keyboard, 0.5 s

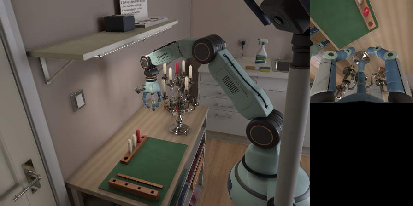R -34 550 1105, 2 100 -5, -12 5 99, 35, tips 0 -26 147, 22 13 146, -22 13 146. Base. Camera 775, -2 43 90, 100 4 0

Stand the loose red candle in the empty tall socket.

> a73 f68 s41 i2 x1
